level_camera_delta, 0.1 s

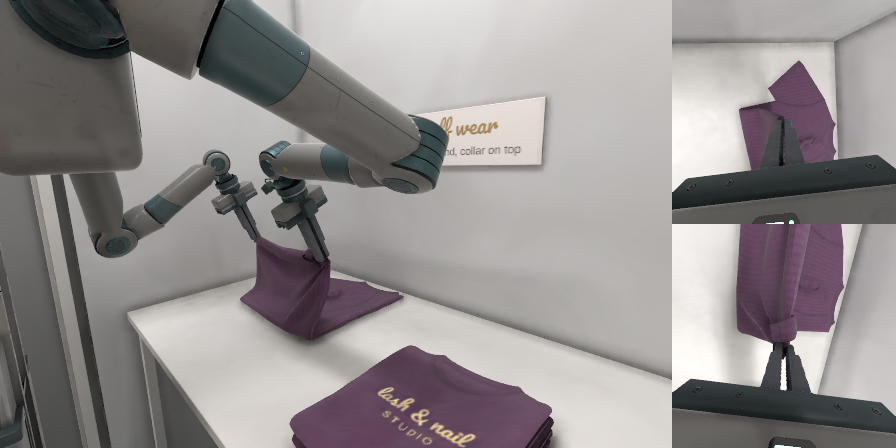R -46 237 861, 31 91 27, 69 -41 60, 8. L -273 236 1120, 30 91 27, 69 -41 60, 4. Base. Camera 454, -1 18 98, 100 4 0

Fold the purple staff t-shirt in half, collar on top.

R502499502500500500499 L501499502500500499498 B500500500
